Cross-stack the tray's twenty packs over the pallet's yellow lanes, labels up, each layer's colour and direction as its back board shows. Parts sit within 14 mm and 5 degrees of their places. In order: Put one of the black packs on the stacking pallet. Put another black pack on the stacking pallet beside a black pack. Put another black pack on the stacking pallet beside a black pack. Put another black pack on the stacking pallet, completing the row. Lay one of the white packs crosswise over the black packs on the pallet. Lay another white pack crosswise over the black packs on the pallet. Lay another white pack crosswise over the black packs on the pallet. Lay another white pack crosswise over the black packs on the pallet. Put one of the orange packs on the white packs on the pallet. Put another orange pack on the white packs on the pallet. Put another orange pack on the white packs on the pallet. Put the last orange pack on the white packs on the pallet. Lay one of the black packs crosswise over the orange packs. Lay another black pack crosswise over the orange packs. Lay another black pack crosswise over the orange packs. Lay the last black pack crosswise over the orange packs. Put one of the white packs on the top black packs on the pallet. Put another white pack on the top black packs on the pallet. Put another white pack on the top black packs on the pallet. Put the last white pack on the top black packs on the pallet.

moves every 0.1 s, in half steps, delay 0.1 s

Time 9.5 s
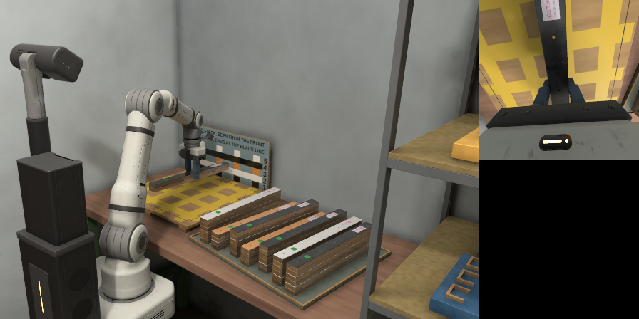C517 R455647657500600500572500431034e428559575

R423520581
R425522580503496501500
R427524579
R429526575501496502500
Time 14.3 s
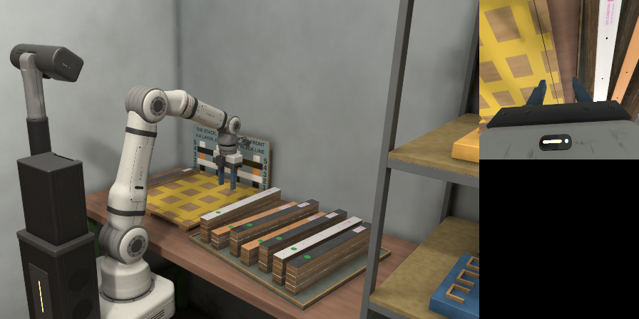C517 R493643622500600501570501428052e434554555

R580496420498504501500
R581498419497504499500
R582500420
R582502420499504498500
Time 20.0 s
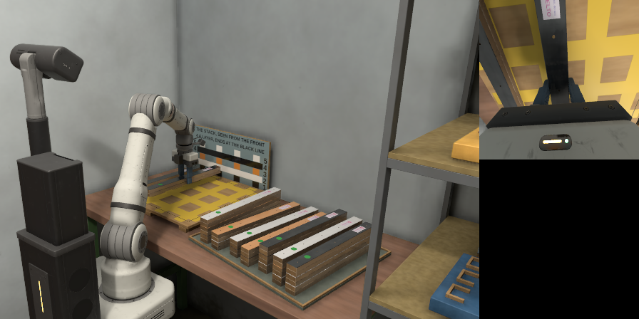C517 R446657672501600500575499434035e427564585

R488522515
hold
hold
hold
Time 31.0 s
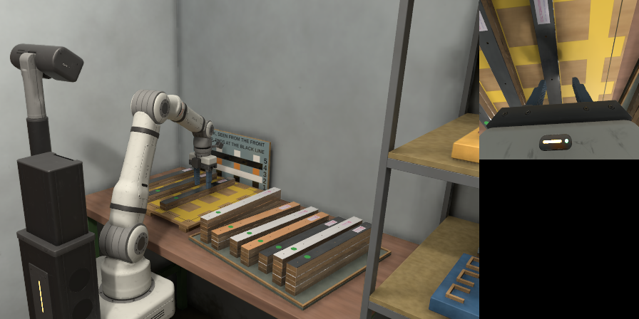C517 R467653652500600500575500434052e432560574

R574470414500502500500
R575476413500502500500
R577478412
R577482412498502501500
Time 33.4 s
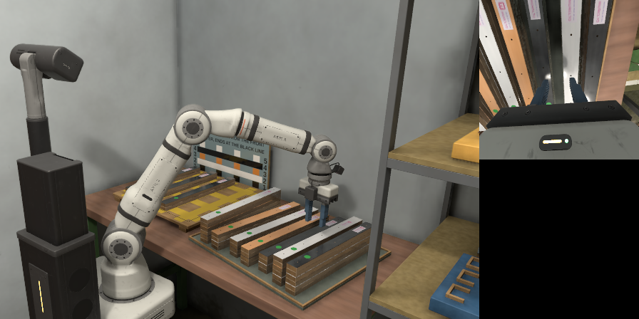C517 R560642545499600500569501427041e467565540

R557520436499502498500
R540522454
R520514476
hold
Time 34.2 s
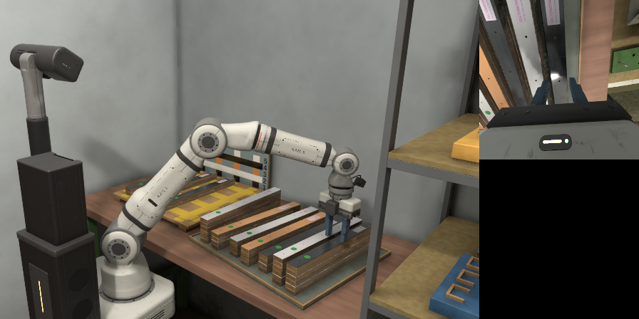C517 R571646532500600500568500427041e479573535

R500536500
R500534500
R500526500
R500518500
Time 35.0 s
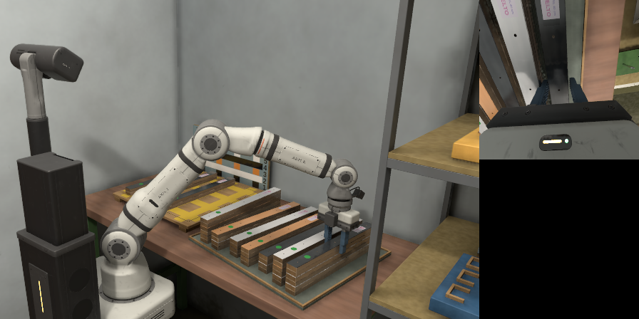C517 R571655532500600500568500427041e481574535

R500500500
hold
hold
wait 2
R500478500
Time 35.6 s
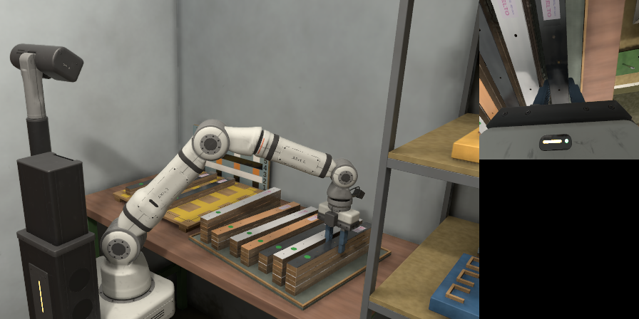C517 R571655532500600500568500427034e481574535

R498452501
R490426511
R478416525
R460426549
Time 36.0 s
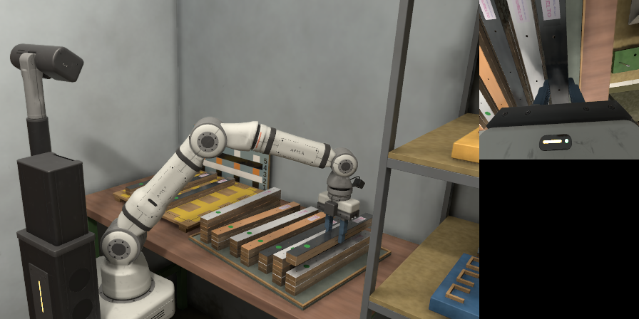C517 R570645533500600500568500427034e479572535

R442442569500498500500
R431462583
R429472587500496500500
R428484585
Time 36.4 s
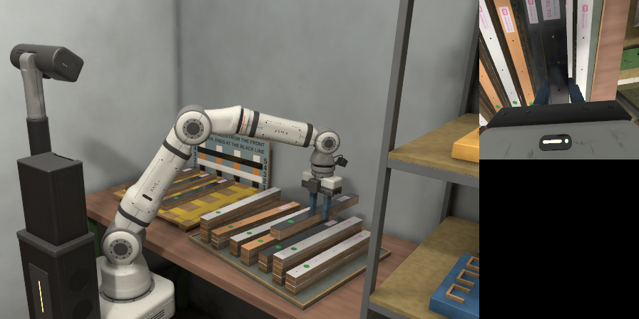C517 R559635548500600500568499427034e468565540

R426490586
R425496587501498502500
R426498589501496502500
R427502588
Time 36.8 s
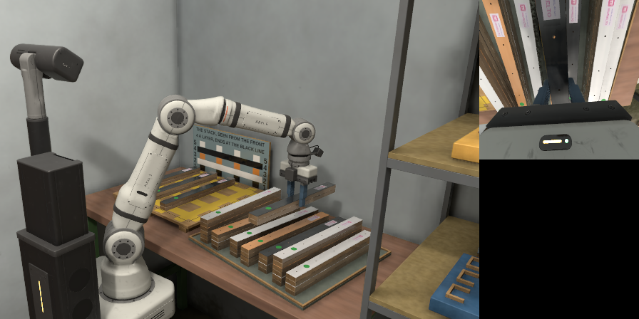C517 R546633563500600500570499428034e455559545

R427506588500496500500
R427508588
R426510586
R428512585501498502500
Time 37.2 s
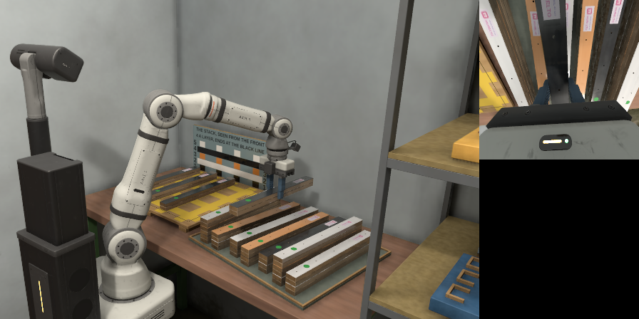C517 R529635584500600499571499430034e446556548

R428516585501496502500
R429518587
R429520587500498500500
R429522587500496500500
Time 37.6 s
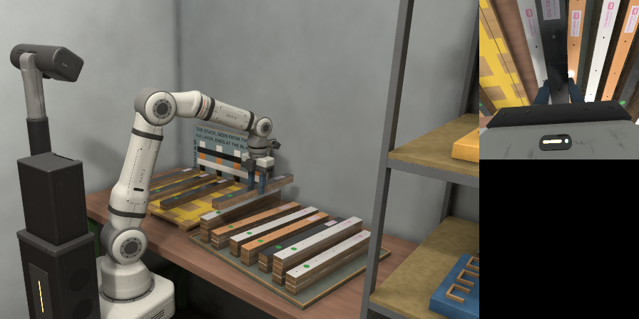C517 R515638601500600499572500431034e440555551

R429526587
R430530584
R431532583503498501500
R433536582503496501500
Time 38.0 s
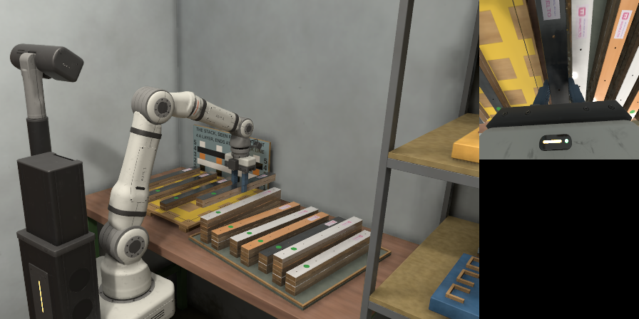C517 R500644619500600499574499432034e437555556

R435544581
R440552573
R448554563500498500500
R465552543
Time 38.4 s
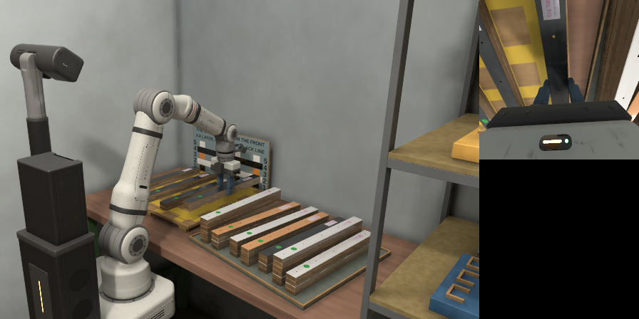C517 R487654634500600500575500433034e437557564

R480544524
R494526509
hold
hold
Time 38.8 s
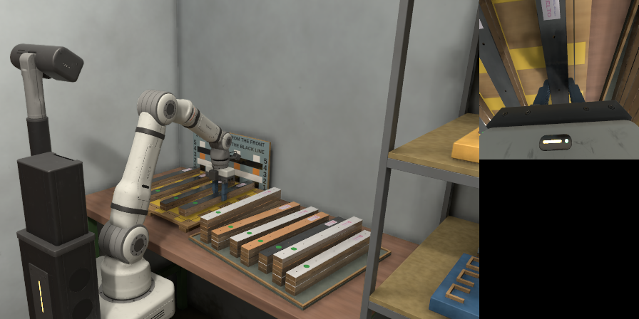C517 R483662639500600500575500434034e438559570

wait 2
R500498500
R500504500
R500512500
R500516500
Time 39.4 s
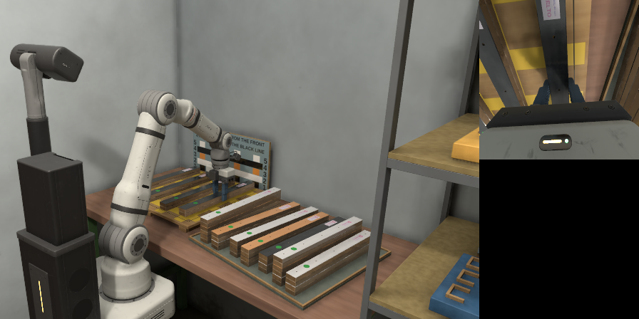C517 R484662639500600500575500434034e438559570

R500512500
R500506500500500500518
R500504500
hold
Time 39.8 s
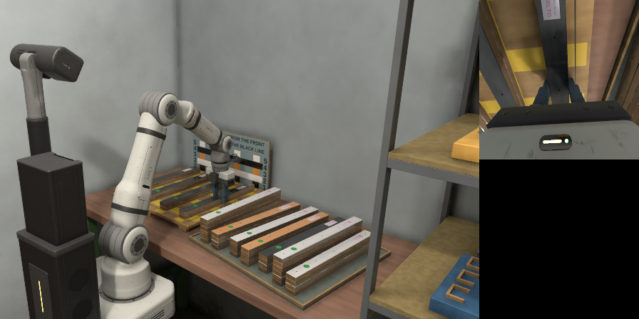C517 R484664639500600500575500434034e439560571

hold
hold
hold
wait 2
R500474500
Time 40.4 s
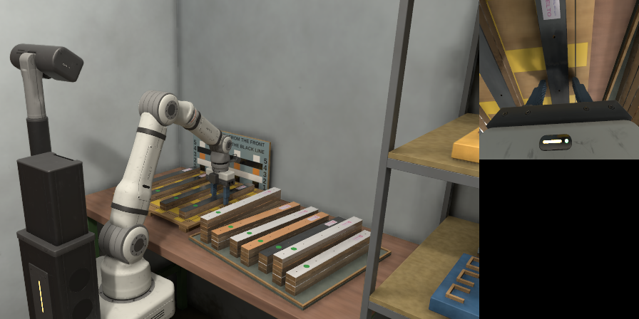C517 R483665639500600500575500434052e439560571

R502448496
R512428481
R523426462
R540434440500502500500
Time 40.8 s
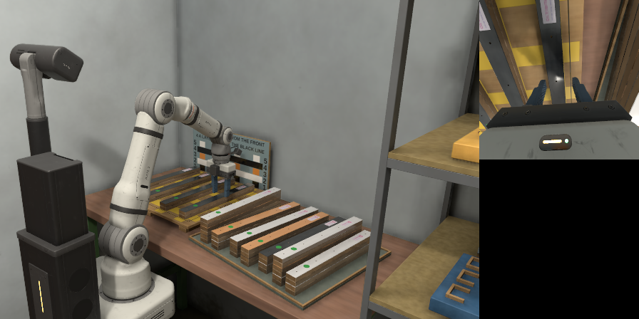C517 R485654637500600500575500434052e437558568

R551444423
R558458412498502501500
R559468409498502501500
R559484409
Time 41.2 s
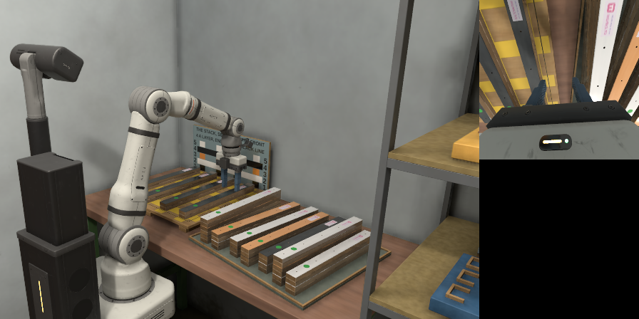C517 R495644621500600500574500433052e435555558

R556496413500502500500
R544516435
R528526459
R513522480
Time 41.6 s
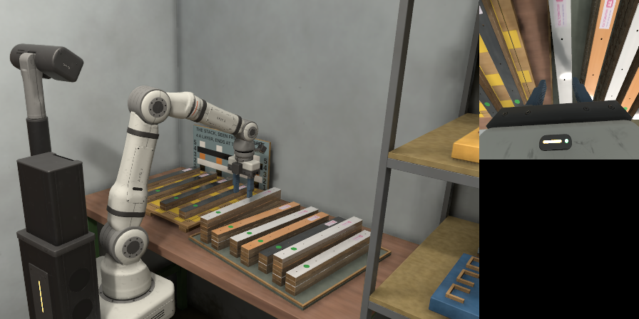C517 R505644606499600501574501432052e436554552

hold
hold
hold
R500518500500502500500
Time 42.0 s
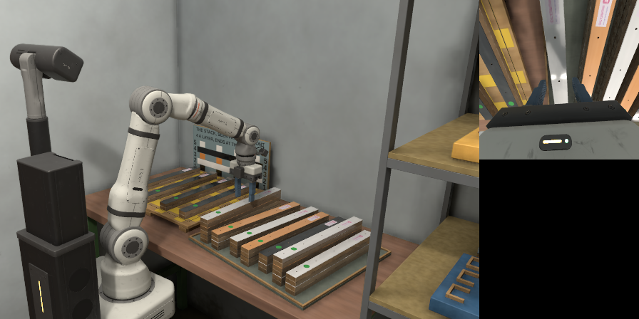C517 R506646604500600500574500432052e437554552

R500536500
R500544500
R500536500500500500460
R500522500500500500460
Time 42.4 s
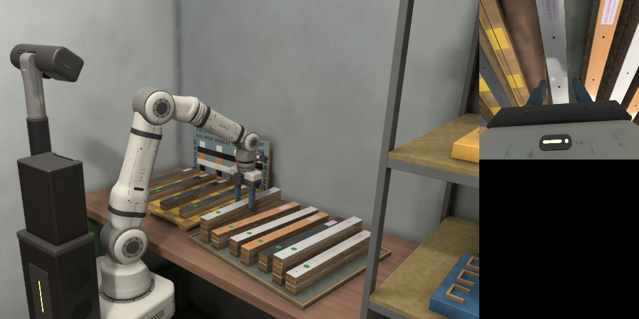C517 R506653604500600500573500432052e438555553

R500512500500500500460
R500504500500500500460
R500500500500500500461
R500500500
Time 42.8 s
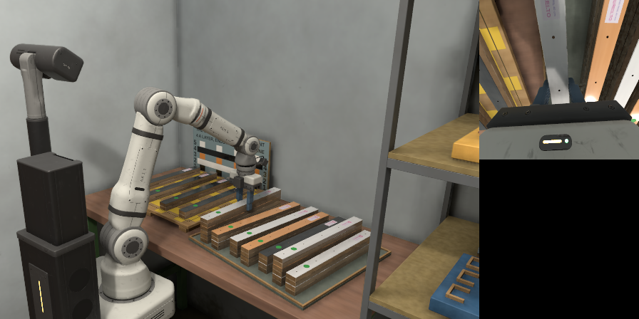C517 R506655604500600500573500432035e440555554

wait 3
R500476500
R498452501500498500500
R494440513500492500500
R487444529500484500500
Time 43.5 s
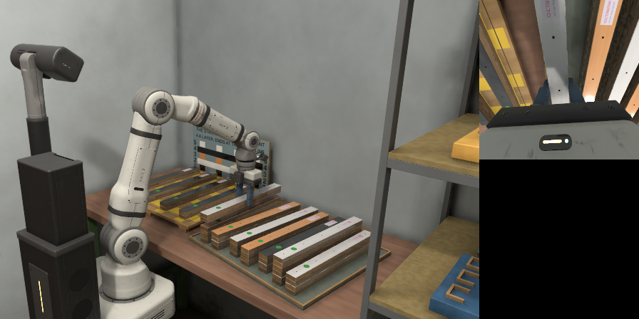C517 R506649604500600500574500432034e438555553

R481460552500472500500
R473474566500464500500
R472486576500460500500
R473492578500460500500
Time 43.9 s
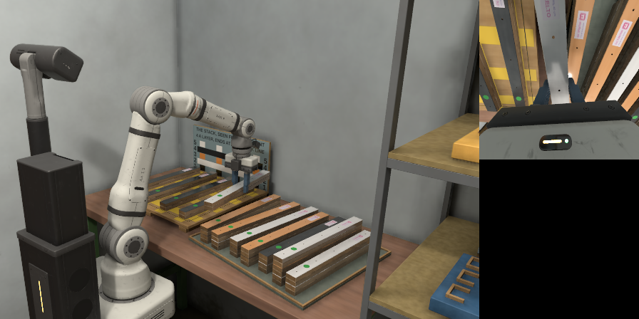C517 R502642615500600499586500449034e437555555

R472494579502460499500
R472498579503458501500
R472498579501458502500
R474500580500460500500
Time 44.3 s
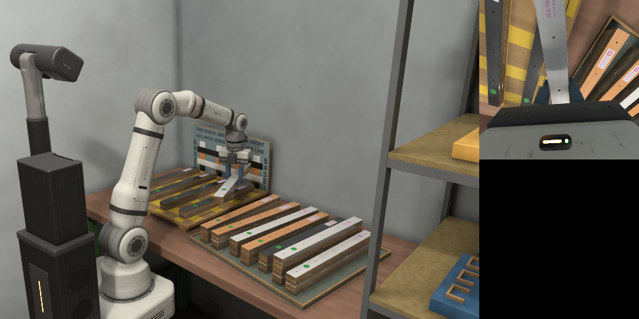C517 R497642630500600500596500473034e438557562

R474502580500460500500
R474504580500460500500
R475506581501460502500
R476506583503460501500
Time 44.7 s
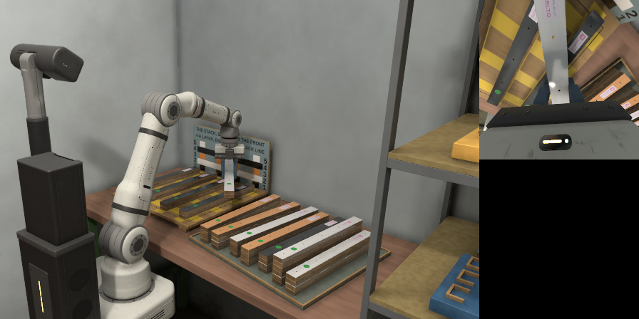C517 R492642646500600499600500501034e441561572

R478508582503458501500
R476508583502458499500
R477510585500460500500
R477512585500460500500
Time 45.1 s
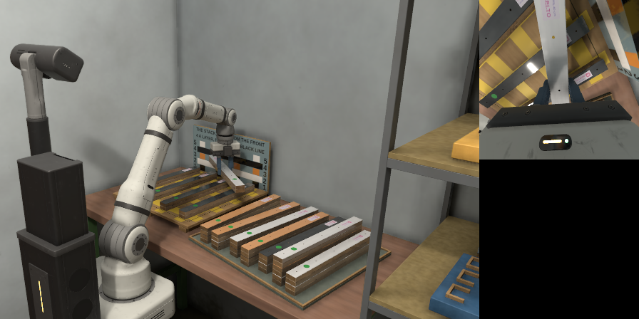C517 R487644663500600500595500531034e442567583

R479514584500460500500
R477516585500460500500
R479520586503460501500
R482524584503460501500
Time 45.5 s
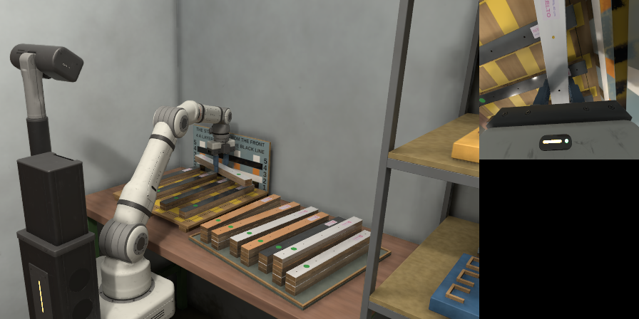C517 R482648683500600499580500559034e444576597

R486528568500468500500
R489530550500478500500
R494520525
R500504507503496501500
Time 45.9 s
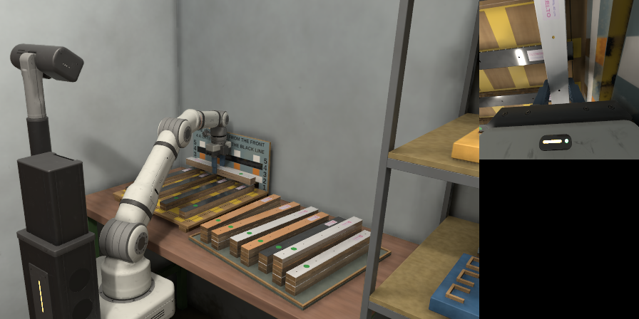C517 R480654696500600499566501575034e445588609

hold
hold
R499498498
hold
R497500499
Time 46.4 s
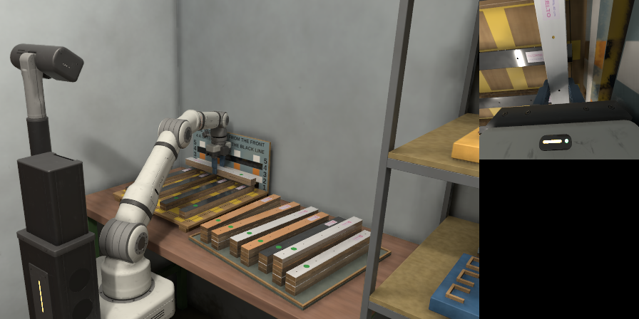C517 R480654696500600500566500575034e445589609

R494506501
R494512501
R496514500
R497512499
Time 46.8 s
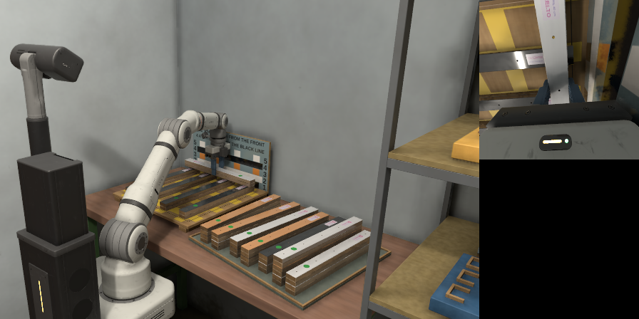C517 R479656696500600500566500575034e445589609

R500508500
R498504501500500500518
R500504500
hold
